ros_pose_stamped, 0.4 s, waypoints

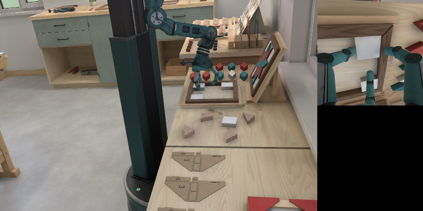R 185 114 43, -7 21 -98, 14 97 20, 70, tips 0 -44 152, 38 22 153, -37 22 152. Base. Camera 845 -1175 635, -54 73 -43, 83 55 -11
pose: {position: {x: 0.1853, y: 0.1139, z: 0.0431}, orientation: {x: -0.068, y: -0.992, z: -0.101, w: 0.040}}
gripper: {position: 0.0704}
thumb: {thumb_x: 0.0000, thumb_y: -0.0436, thumb_z: 0.1524}
index: {index_x: 0.0380, index_y: 0.0219, index_z: 0.1527}
middle: {middle_x: -0.0373, middle_y: 0.0215, middle_z: 0.1521}
base: {forward: 0.0000, left: 0.0000, turn_left: 0.000}

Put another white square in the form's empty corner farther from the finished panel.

pose: {position: {x: 0.1836, y: 0.1158, z: 0.0536}, orientation: {x: -0.068, y: -0.992, z: -0.102, w: 0.041}}
gripper: {position: 0.0701}
thumb: {thumb_x: 0.0000, thumb_y: -0.0433, thumb_z: 0.1524}
index: {index_x: 0.0383, index_y: 0.0219, index_z: 0.1528}
middle: {middle_x: -0.0367, middle_y: 0.0216, middle_z: 0.1522}
